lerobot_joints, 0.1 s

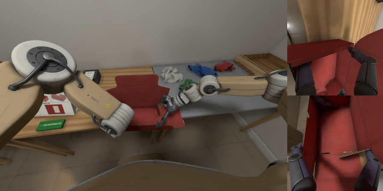R joints 79 45 -106 104 -31 10 157, 364 -118 855, 1 69 -73, 98 -15 -13, 126, tips 0 -85 138, 0 83 139. L joints 99 -16 -129 112 -76 -38 47, 390 85 862, 63 3 -77, 77 4 63, 71, tips 0 44 146, 0 -44 147. Torso joints 507. Base. Head -7 51. Camera 96 -12 1371, 63 -8 -78, -12 -99 0
{"right_j1.pos": 78.5, "right_j2.pos": 45.5, "right_j3.pos": -106.1, "right_j4.pos": 103.9, "right_j5.pos": -31.3, "right_j6.pos": 9.9, "right_j7.pos": 156.9, "right_grip.pos": 100, "right_thumb_x.pos": 0.0, "right_thumb_y.pos": -85.4, "right_thumb_z.pos": 137.9, "right_index_x.pos": 0.0, "right_index_y.pos": 82.9, "right_index_z.pos": 139.5, "left_j1.pos": 99.1, "left_j2.pos": -16.3, "left_j3.pos": -129.4, "left_j4.pos": 112.3, "left_j5.pos": -76.3, "left_j6.pos": -37.5, "left_j7.pos": 47.3, "left_grip.pos": 57, "left_thumb_x.pos": 0.0, "left_thumb_y.pos": 44.0, "left_thumb_z.pos": 146.3, "left_index_x.pos": 0.0, "left_index_y.pos": -44.0, "left_index_z.pos": 147.3, "t1.pos": 507.0, "forward.pos": 0.0, "left.pos": 0.0, "turn_left.pos": 0.0, "pan.pos": -7.1, "tilt.pos": 50.7}

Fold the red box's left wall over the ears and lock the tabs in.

{"right_j1.pos": 78.5, "right_j2.pos": 45.5, "right_j3.pos": -106.3, "right_j4.pos": 103.5, "right_j5.pos": -31.5, "right_j6.pos": 10.5, "right_j7.pos": 156.2, "right_grip.pos": 100, "right_thumb_x.pos": 0.0, "right_thumb_y.pos": -69.2, "right_thumb_z.pos": 144.9, "right_index_x.pos": 0.0, "right_index_y.pos": 52.9, "right_index_z.pos": 148.4, "left_j1.pos": 98.6, "left_j2.pos": -15.7, "left_j3.pos": -129.7, "left_j4.pos": 111.8, "left_j5.pos": -75.6, "left_j6.pos": -37.4, "left_j7.pos": 46.6, "left_grip.pos": 42, "left_thumb_x.pos": 0.0, "left_thumb_y.pos": 37.1, "left_thumb_z.pos": 145.7, "left_index_x.pos": 0.0, "left_index_y.pos": -34.0, "left_index_z.pos": 146.2, "t1.pos": 506.8, "forward.pos": 0.0, "left.pos": 0.2, "turn_left.pos": 0.0, "pan.pos": -7.1, "tilt.pos": 50.7}
